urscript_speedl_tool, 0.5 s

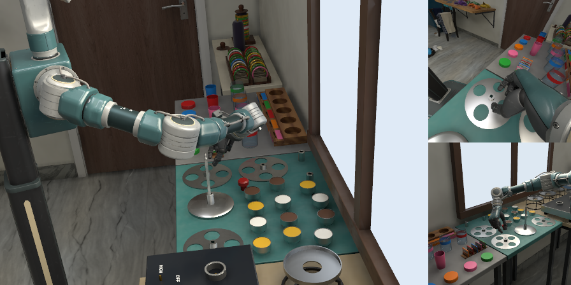R -80 877 1602, -45 88 -14, -30 0 95, 20, tips 15 23 124, 15 71 125, 6 43 74, -10 40 66, -21 39 59. Base. Camera 1745, -4 46 89, 100 9 0

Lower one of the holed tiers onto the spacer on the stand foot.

speedl(in_tool([0.001, 0.014, 0.015, 0.00, 0.00, 0.00]), a=5)
rq_move(202)
set_thumb([0.000, 0.000, 0.000])
set_index([0.000, 0.000, 0.000])
set_middle([0.000, 0.000, 0.000])
set_ring([0.000, 0.000, 0.000])
set_little([0.000, 0.000, 0.000])
set_base([0.000, 0.000, 0.000])
